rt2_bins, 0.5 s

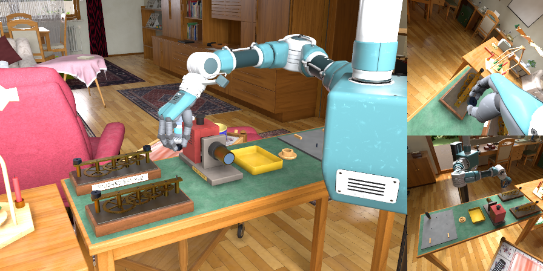R 509 -55 172, -1 1 -100, 45 89 0, 18, tips 16 27 124, 24 60 125, 6 61 125, -10 42 56, -22 42 51. Base. Camera 7 810 553, 41 -85 -34, -90 -44 -1

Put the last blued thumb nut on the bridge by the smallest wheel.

0 131 134 86 129 128 135 248 128 128 128 128 128 128 128 128 128 128 128 128 128 128 128 128 128 128
